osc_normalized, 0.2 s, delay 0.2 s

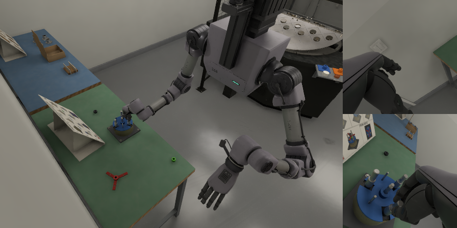R 355 -460 136, 1 -1 -100, -10 -99 1, 6, tips 14 33 125, 21 54 125, 5 53 125, -12 42 56, -28 40 51. L 440 270 409, 0 0 -100, -100 0 0, 96, tips 15 12 123, 26 -105 124, 5 -106 125, -16 -106 122, -40 -102 103. Base. Camera 825 395 1193, -49 -48 -72, -74 68 5

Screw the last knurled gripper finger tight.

[0.000, 0.000, 0.000, 0.001, -0.001, -0.628, 1.00, 0.000, 0.000, 0.000, 0.000, 0.000, 0.000, 0.000, 0.000, 0.000, 0.000, 0.000, 0.000, 0.000, 0.000, 0.000, 0.000, 0.000, 0.000, 0.000, 0.000, 0.000, -1.00, 0.000, 0.000, 0.000, 0.000, 0.000, 0.000, 0.000, 0.000, 0.000, 0.000, 0.000, 0.000, 0.000, 0.000, 0.000, 0.000, 0.000, 0.000]
